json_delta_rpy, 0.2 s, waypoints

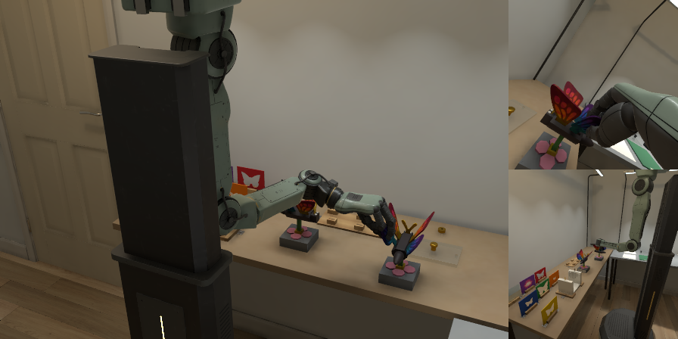R 424 -346 171, 6 -56 -83, -4 -83 56, 0, tips 17 46 148, 32 61 150, 5 63 150, -14 52 68. Base. Camera -949 -669 1015, 80 43 -42, 46 -89 -4

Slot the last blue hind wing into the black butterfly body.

{"arm": {"position": {"x": 0.1, "y": 0.1, "z": 2.7}, "rotation": {"roll": 0.1, "pitch": 0.3, "yaw": 0.0}, "thumb": {"thumb_x": 5.1, "thumb_y": 26.9, "thumb_z": -10.9}, "index": {"index_x": -3.7, "index_y": -12.1, "index_z": -5.1}, "middle": {"middle_x": 1.0, "middle_y": -13.4, "middle_z": -7.8}, "ring": {"ring_x": 0.0, "ring_y": 0.1, "ring_z": 0.0}}}
